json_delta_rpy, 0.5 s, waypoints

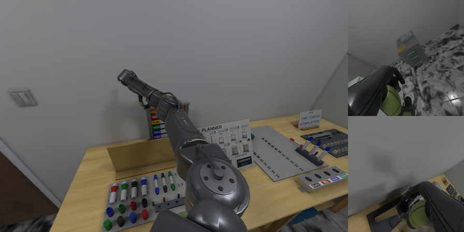R 499 -657 327, -1 -1 -100, -31 -95 1, 22, tips 15 29 124, 24 67 126, 6 65 125, -10 43 56, -22 41 51. L 520 566 351, -2 -3 -100, -66 -75 4, 19, tips 17 -23 106, 17 -71 108, 6 -44 74, -10 -40 66, -21 -39 60. Base. Head -66 31. Camera 60 -82 680, 34 -78 -52, -92 -40 0

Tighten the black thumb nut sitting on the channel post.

{"right": {"position": {"x": 1.1, "y": -0.2, "z": 0.1}, "rotation": {"roll": 0.1, "pitch": 0.1, "yaw": 0.1}, "grip": 0.37, "thumb": {"thumb_x": -0.2, "thumb_y": -7.5, "thumb_z": 0.5}, "index": {"index_x": 0.0, "index_y": 5.6, "index_z": 0.1}, "middle": {"middle_x": -0.1, "middle_y": 6.8, "middle_z": 0.1}, "ring": {"ring_x": 0.0, "ring_y": -1.0, "ring_z": 3.0}, "little": {"little_x": 0.0, "little_y": -1.0, "little_z": 2.5}}, "left": {"position": {"x": 0.3, "y": 0.1, "z": -0.1}, "thumb": {"thumb_x": 0.0, "thumb_y": -0.1, "thumb_z": -0.1}, "index": {"index_x": 0.0, "index_y": 0.0, "index_z": -0.1}, "middle": {"middle_x": 0.0, "middle_y": 0.0, "middle_z": -0.7}, "ring": {"ring_x": -0.1, "ring_y": -0.5, "ring_z": -0.5}, "little": {"little_x": 0.2, "little_y": 0.1, "little_z": 0.1}}, "base": {"forward": 0.0, "left": 0.1, "turn_left": 0.0}, "head": {"pan": 0.1, "tilt": 0.0}}
